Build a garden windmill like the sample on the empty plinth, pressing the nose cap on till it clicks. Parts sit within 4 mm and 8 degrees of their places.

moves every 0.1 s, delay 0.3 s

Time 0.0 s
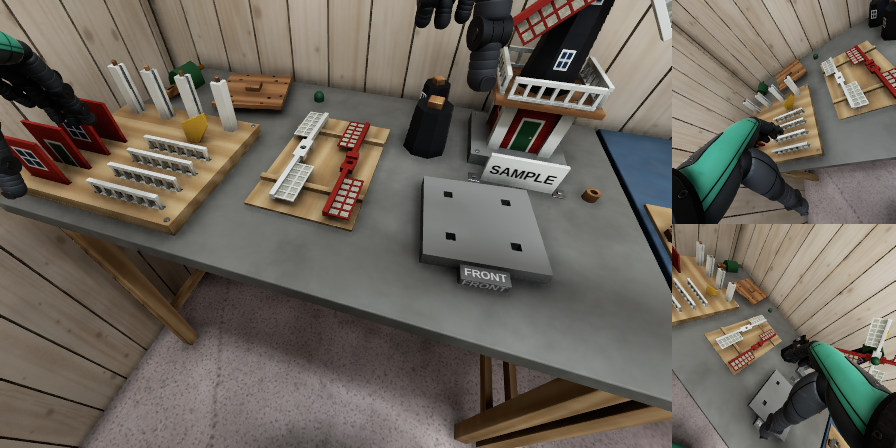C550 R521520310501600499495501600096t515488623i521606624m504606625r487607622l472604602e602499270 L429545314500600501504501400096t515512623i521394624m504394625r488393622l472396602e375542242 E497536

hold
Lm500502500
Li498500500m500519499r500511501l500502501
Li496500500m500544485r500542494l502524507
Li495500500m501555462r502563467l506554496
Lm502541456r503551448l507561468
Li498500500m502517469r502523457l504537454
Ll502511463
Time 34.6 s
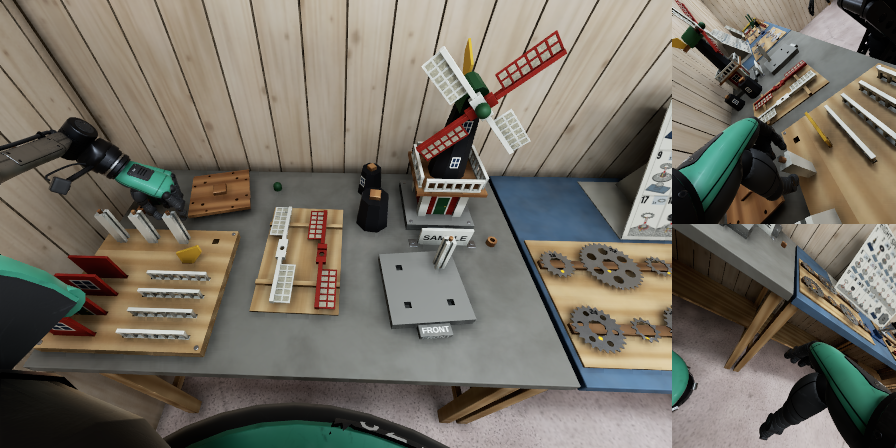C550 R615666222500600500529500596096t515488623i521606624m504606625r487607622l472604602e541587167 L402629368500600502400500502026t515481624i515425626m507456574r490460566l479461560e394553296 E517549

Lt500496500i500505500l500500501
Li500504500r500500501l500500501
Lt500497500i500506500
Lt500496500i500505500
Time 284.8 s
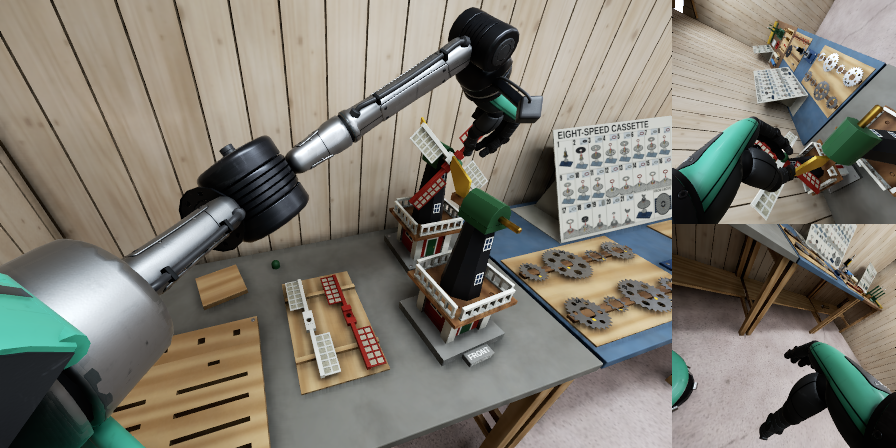C536 R611670197500600500548500588096t515488623i521606624m504606625r487607622l472604602e537581145 L565552384489590542406504467014t515468624i524439625m506439625r490459566l478461559e477542326 E529534

B501499500
B503495500
B507490500
B511484500
B515478500
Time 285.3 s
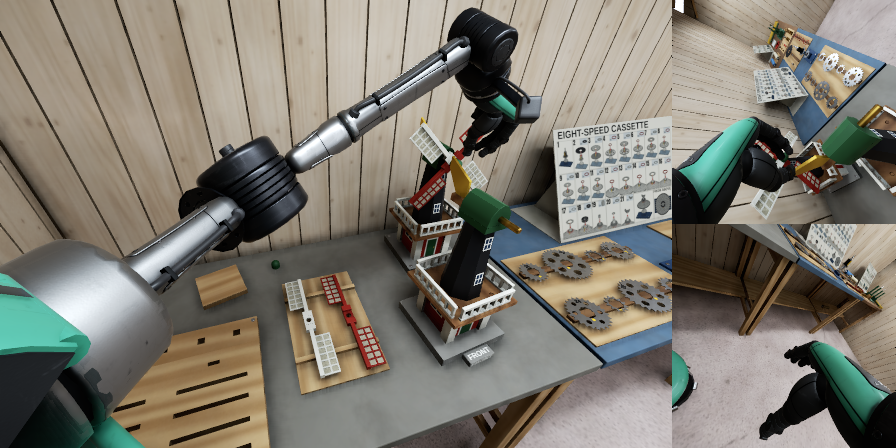C536 R611670197500600500548500588096t515488623i521606624m504606625r487607622l472604602e537581145 L564551384489590542406504467014t515468624i524439625m506439625r490459566l478461559e476542326 E529534

B518472500
B522467500
L502500500 B525462500
B528458500
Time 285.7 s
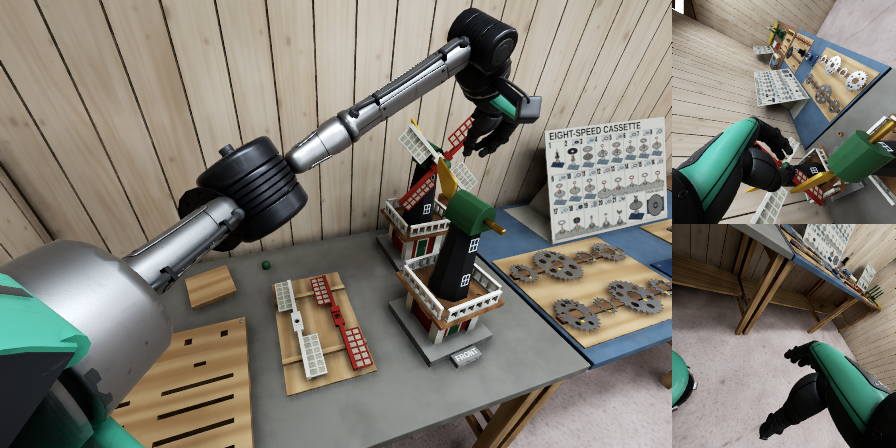C536 R611670197500600500548500588096t515488623i521606624m504606625r487607622l472604602e536581144 L564551384489590542406504467014t515468624i524439625m506439625r490459566l478461559e475542326 E529534

B530454500
B533450500
B535446500
B537443500
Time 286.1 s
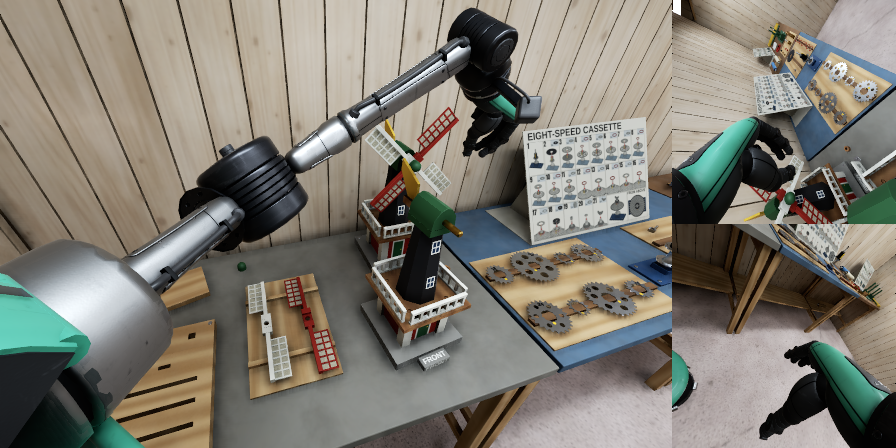C536 R611670197500600500548500588096t515488623i521606624m504606625r487607622l472604602e534581144 L564551384489590542406504467014t515468624i524439625m506439625r490459566l478461559e474542326 E529534

B539441500
B540440500
B541439500
B541437500
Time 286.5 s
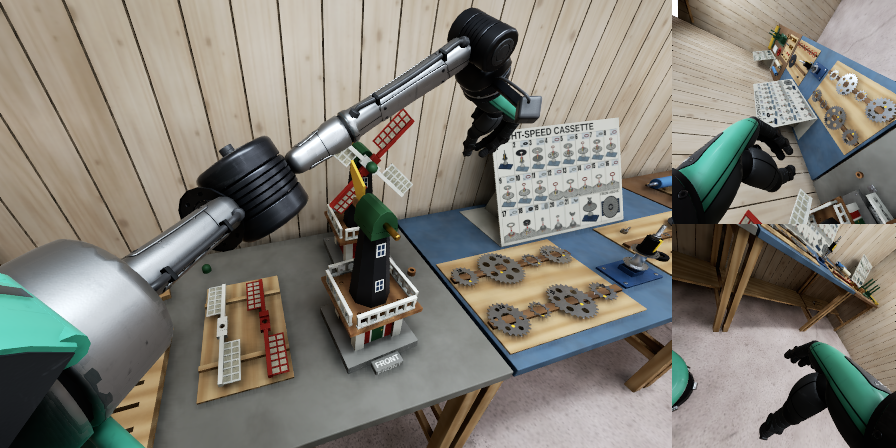C536 R611670197500600500548500588096t515488623i521606624m504606625r487607622l472604602e533581144 L564551384489590542406504467014t515468624i524439625m506439625r490459566l478461559e473542326 E529534

B541437500
B541438500
B541439500
B539440500
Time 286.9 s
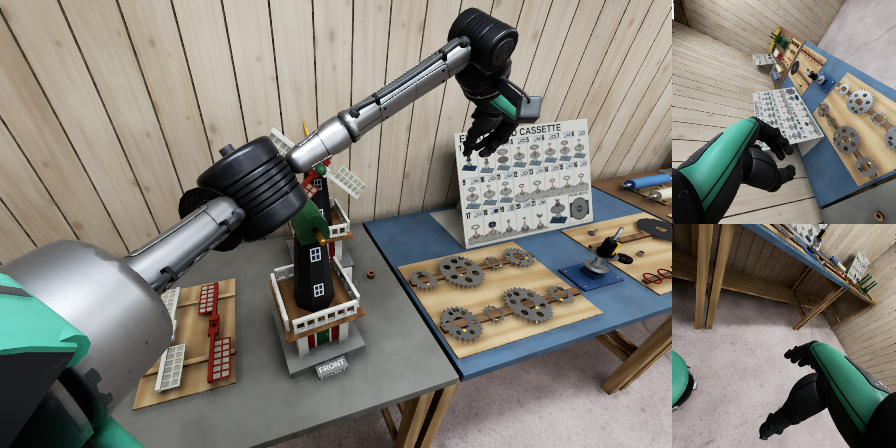C536 R611670197500600500548500588096t515488623i521606624m504606625r487607622l472604602e533581144 L564552384489590542406504467014t515468624i524439625m506439625r490459566l478461559e473542326 E529534

B538442500
B536445500
B534448500
B532451500
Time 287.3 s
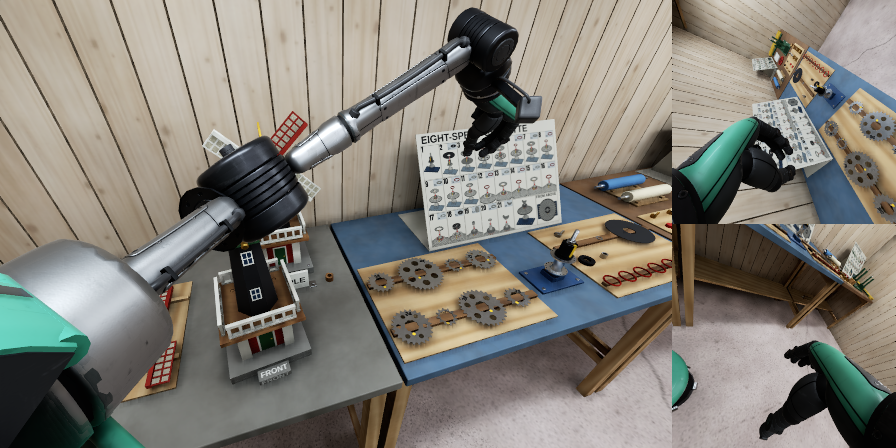C536 R611670197500600500548500588096t515488623i521606624m504606625r487607622l472604602e533581144 L564552384489590542406504467014t515468624i524439625m506439625r490459566l478461559e472542326 E529534

B530455500
B527459500
B524464500
B520469500
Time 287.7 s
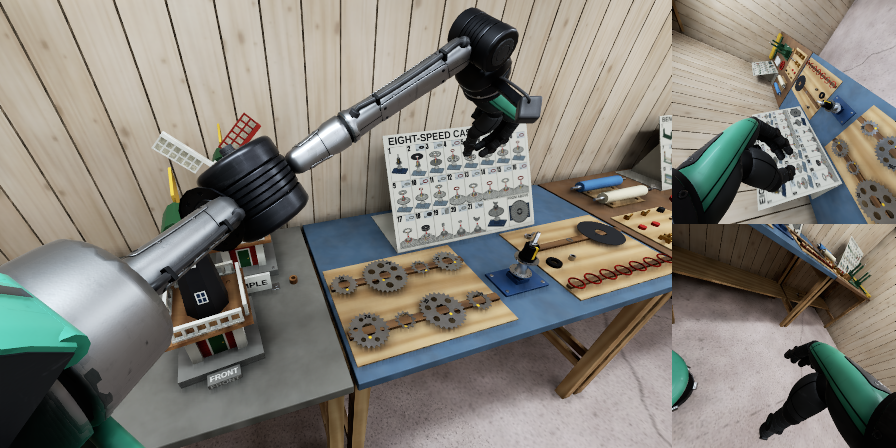C536 R611671197500600500548500588096t515488623i521606624m504606625r487607622l472604602e533581144 L564552384489590542406504467014t515468624i524439625m506439625r490459566l478461559e473542326 E529534

B517475500
B513480500
L497499500 B509485500
B505491500
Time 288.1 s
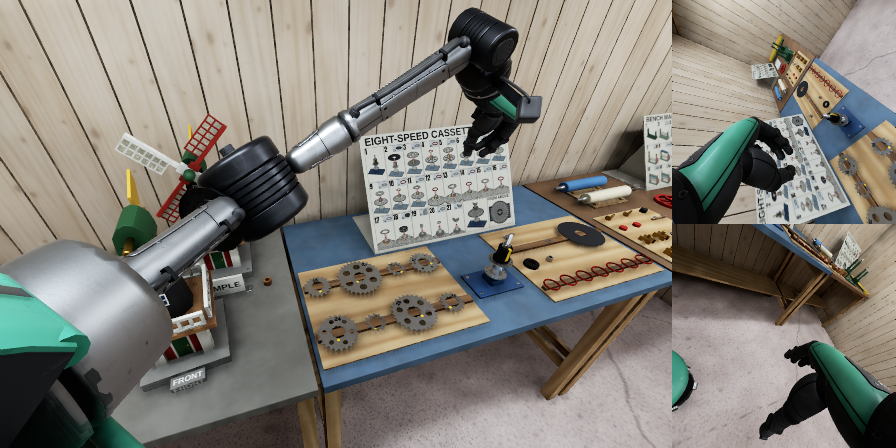C536 R610671197500600500548500588096t515488623i521606624m504606625r487607622l472604602e534581144 L564552384489590542406504467014t515468624i524439625m506439625r490459566l478461559e474542326 E529534

hold
hold
hold
hold
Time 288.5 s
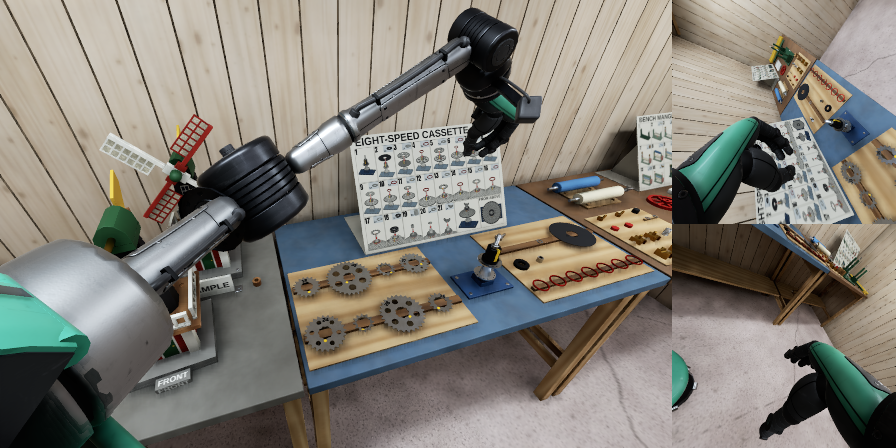C536 R610671197500600500548500588096t515488623i521606624m504606625r487607622l472604602e536581145 L564552384489590542406504467014t515468624i524439625m506439625r490459566l478461559e475542326 E529534

hold
hold
hold
hold
